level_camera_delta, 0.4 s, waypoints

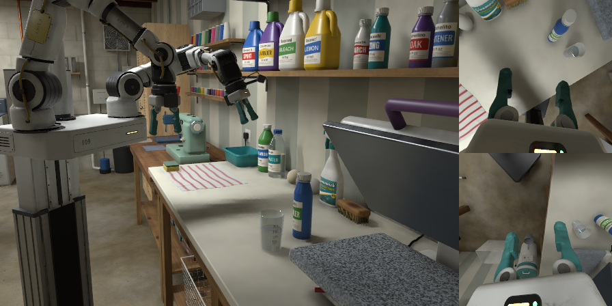R -173 143 1006, -1 100 0, 80 1 61, 58. L 62 132 1178, 41 90 -15, -41 3 -91, 72. Camera 464, 0 20 98, 100 0 0

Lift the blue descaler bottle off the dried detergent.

R556527501500559500500 L560630414474505448500
